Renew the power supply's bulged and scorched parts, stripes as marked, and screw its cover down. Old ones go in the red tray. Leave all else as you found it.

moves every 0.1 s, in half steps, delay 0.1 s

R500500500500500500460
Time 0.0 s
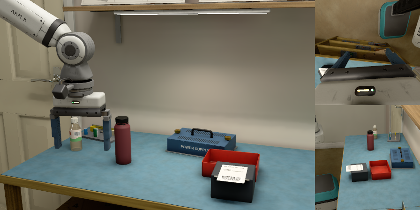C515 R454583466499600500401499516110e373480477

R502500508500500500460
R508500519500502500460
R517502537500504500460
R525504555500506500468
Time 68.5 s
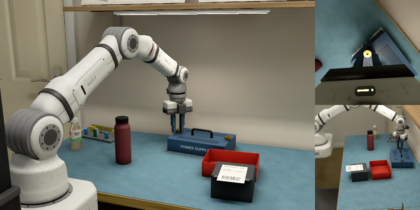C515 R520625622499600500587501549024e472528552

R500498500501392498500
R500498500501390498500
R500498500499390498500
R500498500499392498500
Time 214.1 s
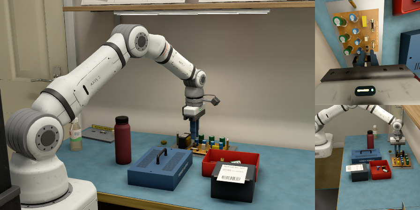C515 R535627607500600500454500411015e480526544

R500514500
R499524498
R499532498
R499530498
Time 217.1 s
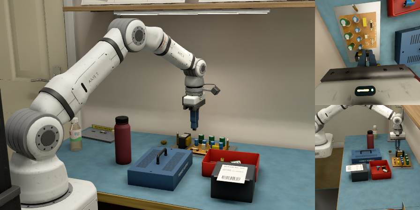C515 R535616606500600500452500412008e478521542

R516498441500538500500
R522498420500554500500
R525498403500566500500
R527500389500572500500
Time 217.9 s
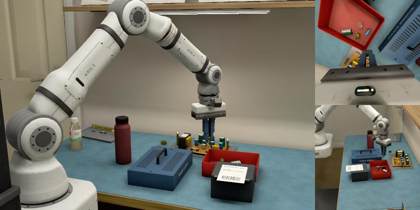C515 R544616569500600500402501479008e481507522

R519510423499550502500
R513530448500534500500
R509552468499520498500
R504568484500510500500
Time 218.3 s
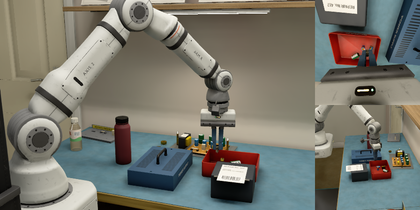C515 R549619552500600500401500517008e484505514

R503572495500504500500
R500556500
R498536501500500500510
R500516500500498500508
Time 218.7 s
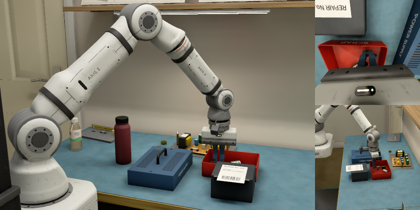C515 R549634550500600500402500522008e489512517

hold
hold
hold
hold
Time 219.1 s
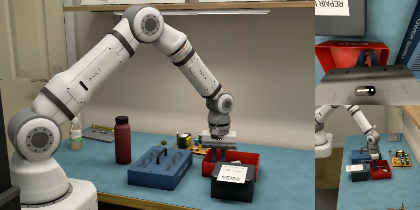C515 R549636550500600500402500521016e490513517

hold
R498486501
R498470501
R498452501
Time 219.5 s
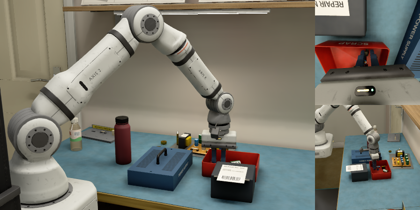C515 R549635550500600500402500521016e490512517

R497444503
R486452515500496500500
R470472532500490500500
R451490552500482500500
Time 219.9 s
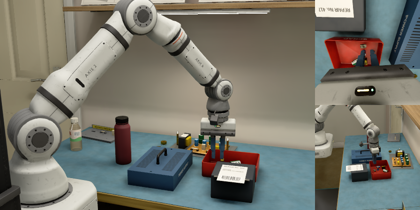C515 R548624552500600500402500520016e485507515

R435496568500476500500
R424498579500474500500
R417500586500472500500
R416500588500470500500
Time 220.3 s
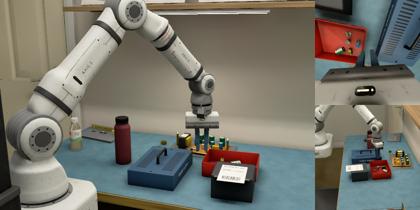C515 R535623565500600500400500504016e478504522

R416500588500470500500
R416500588501470502500
R416500588501470502500
R416500588500472500500
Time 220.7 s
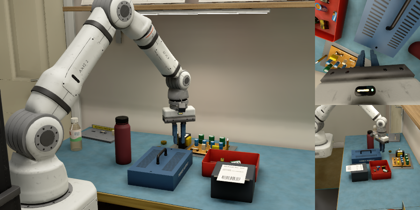C515 R516623585500600500402500481016e469504531

R416500588500472500500
R416500588501470502500
R418500588502470501500
R417500586502470499500
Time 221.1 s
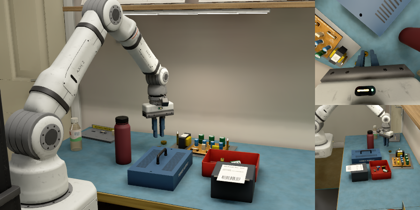C515 R498623604500600499408500460016e460507541

R416498588500470500500
R416500588501472502500
R416500588501472502500
R415500586502470499500
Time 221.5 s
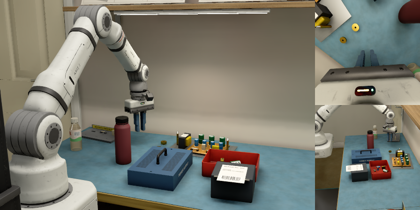C515 R480623624500600499420500440016e451513551

R417500586502470499500
R421500583500472500500
R428500578501474502500
R440504564501480502500
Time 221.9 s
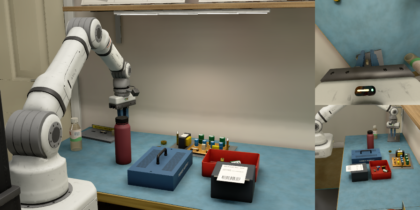C515 R462623642501600499435500424016e442522562

R455510545502486499500
R474518525502490499500
R491522511
R499516504
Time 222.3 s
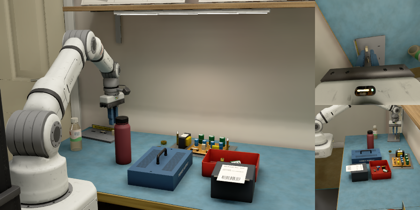C515 R451625653500600500445500417016e437531568

hold
hold
hold
R500510500500498500500
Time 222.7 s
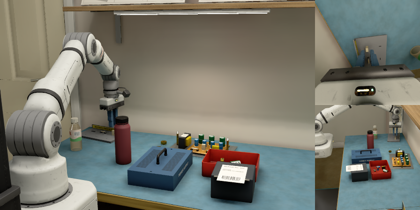C515 R451627653500600500445500416016e437533569

R499520502500496500500
R499528502500494500500
R501530502
R500526500
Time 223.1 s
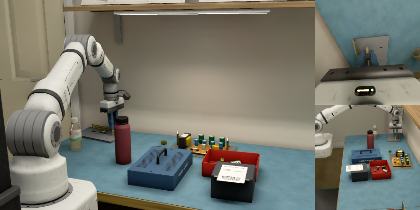C515 R451631654500600500447500415016e437535570

R500520500
R500512500
hold
hold
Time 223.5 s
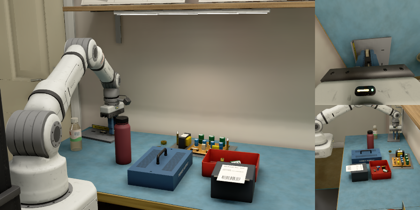C515 R451636654500600500448500415016e438537571

R500498500500500500484
hold
hold
hold
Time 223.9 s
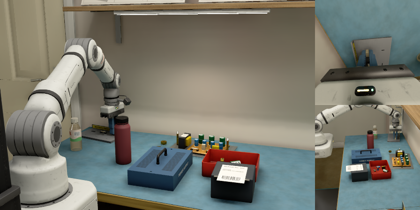C515 R451636654500600500448500415009e438537571

hold
hold
R500486500
R502468499
R507446496
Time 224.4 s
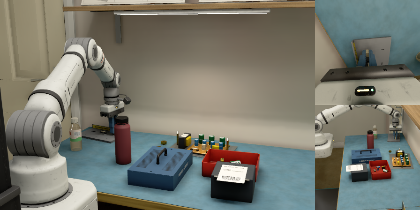C515 R451634654500600500448500415008e438537570

R517434488
R541440475500498500500
R564458464
R588478452498498501500
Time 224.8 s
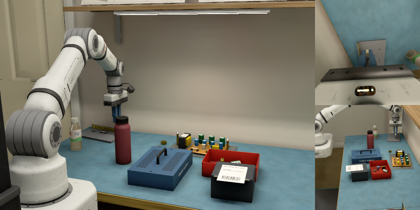C515 R458622650500600500448500414008e439529566

R600494445
R607500440500498500500
R609500438500496500500
R609498440
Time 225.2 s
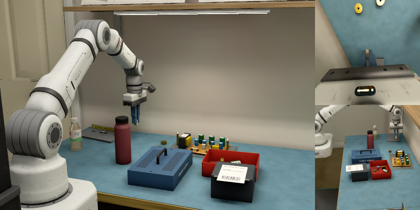C515 R480620638499600500450500413008e450523560

R607500440499498498500
R607500440499498498500
R607498438
R607498440500498500500
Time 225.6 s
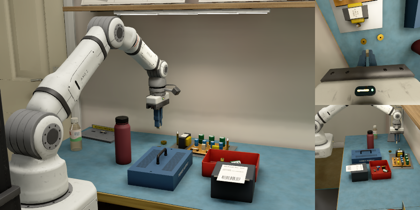C515 R503620625500600500451500413008e461520553

R607500440499496498500
R602500444
R591500447500498500500
R571506460500498500500
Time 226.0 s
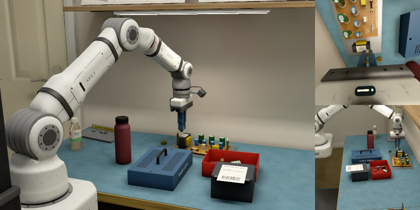C515 R526620613500600500453500412008e473521546

R550516472
R525536486
R509552495
R502552499
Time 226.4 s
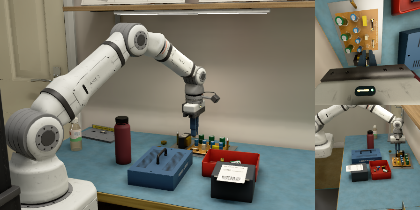C515 R535626607500600500454500411008e479525544

R500536500
R499518498
hold
hold
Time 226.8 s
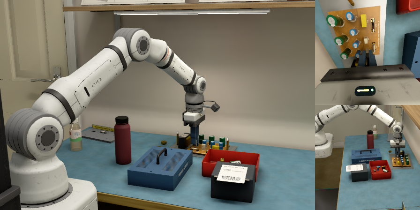C515 R535632607500600500454500411008e481529546

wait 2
R499504502
R499510502
R500512500
R500508500
R500508500
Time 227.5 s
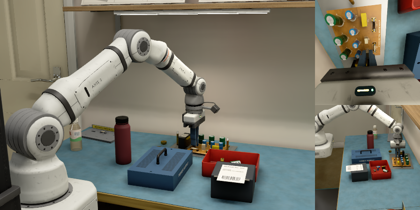C515 R535634608500600500454500411008e481530546

R500508500
hold
hold
R500510500
R498516501
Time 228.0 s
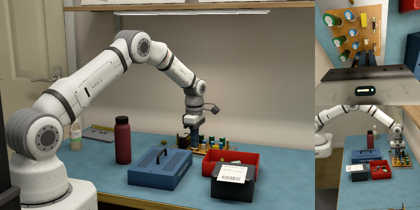C515 R535635607500600500454500411008e482531546

R498522501
R498526501
R498526501
hold
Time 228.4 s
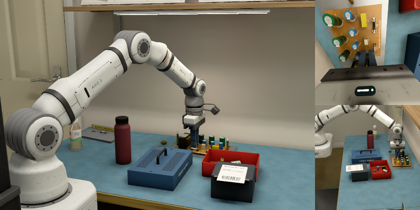C515 R535635607500600500454500411008e482531547

R498520501
R498514501
R498508501
R498502501
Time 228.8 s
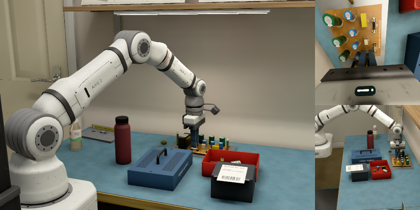C515 R535635607500600500454500411008e482531547

hold
hold
R498500501500500500510
R498500501500500500508
hold
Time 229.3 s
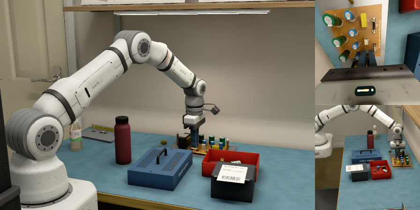C515 R535635607500600500454500411008e482531546

hold
R500494500
R500482500
R500466500
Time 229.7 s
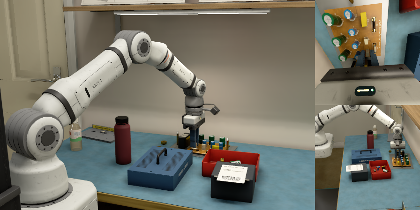C515 R535635608500600500454500411016e481531546

R499454498
R501454498499500498496
R503466495496500495500
R504482493495500489500
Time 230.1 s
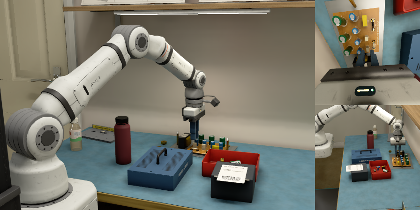C515 R535627607501600500454500411016e480526545

R507492489490500482500
R509496483486500473500
R510498478484500467500
R511498476481500464500
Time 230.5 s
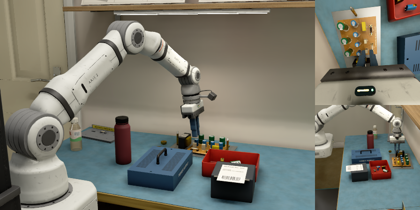C515 R537624605514599493454500411012e476523545

R511498476481500464500
R511496480484500467500
R509494483486500473500
R507498488489500478500
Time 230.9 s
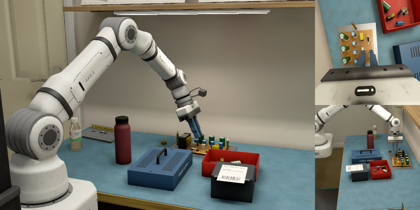C515 R539624600539590480454500411012e471521547

R504504493494500487500
R501502496496500495500
hold
hold
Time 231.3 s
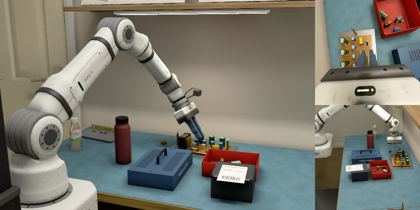C515 R540624598548584475454500411012e469521549

hold
R511504495
R522510489
R535514483
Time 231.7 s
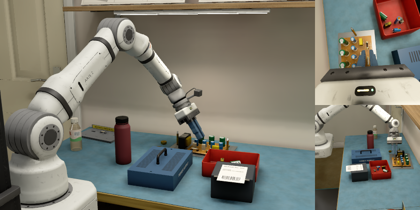C515 R542624597548584475454500411012e470521549

R540518480499500498500
R534524481
R524528489
R511526495
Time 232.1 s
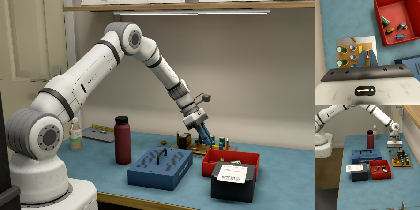C515 R549629593548584475454500411012e474525548

R504524499
R500522500
R500520500
R500510500
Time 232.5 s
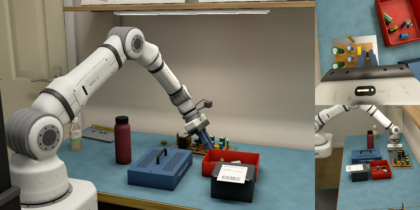C515 R550634593549584475454500411012e476528549

hold
R499498498500500500488
R499500498
R500500500
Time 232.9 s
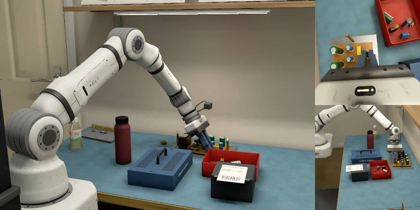C515 R550635593549584475454500411011e476529549

hold
hold
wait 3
R499494498
R499490498
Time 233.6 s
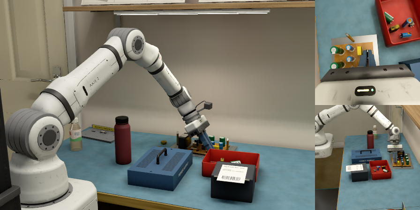C515 R550635593549584475454500411004e477529549

R499484498
R499476498
R498470501
R500460500
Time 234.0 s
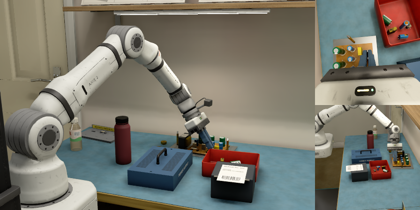C515 R550632593549584475454500411004e476527549

R500442500
R499434498
R500448500
R500466500
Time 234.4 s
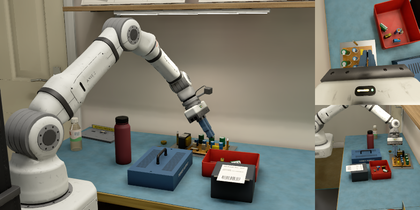C515 R550619593549584475454500411004e474521546

R500482500
hold
hold
hold
R503500491502500501500
